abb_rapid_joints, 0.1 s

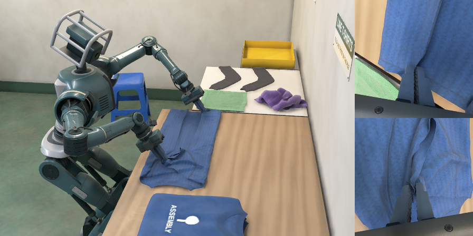R joints 109 74 -113 136 -121 71 -16, 426 -280 838, 55 -4 -84, 83 -9 55, 10. L joints 113 44 -123 104 -110 50 -25, 572 205 831, 56 -6 -83, -83 7 -56, 3. Torso joints 246. Base. Camera 662 -1841 1836, -10 88 -46, 100 10 -2
T_ROB_R: MoveAbsJ [108.8,74.4,-112.6,136.0,-121.4,70.6,-16.3], vmax, fine, tool0;
T_ROB_R: g_MoveTo 9.5;
T_ROB_L: MoveAbsJ [112.6,43.9,-123.3,104.0,-109.9,50.1,-25.2], vmax, fine, tool0;
T_ROB_L: g_MoveTo 3.4;
Set_torso [246.3];
Set_base [0.0,0.0,0.0];

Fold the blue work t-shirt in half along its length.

T_ROB_R: MoveAbsJ [109.1,74.0,-112.3,135.4,-119.8,70.8,-17.1], vmax, fine, tool0;
T_ROB_R: g_MoveTo 17.8;
T_ROB_L: MoveAbsJ [112.8,44.1,-123.2,104.2,-110.0,50.2,-25.1], vmax, fine, tool0;
T_ROB_L: g_MoveTo 16.1;
Set_base [0.1,0.0,0.0];
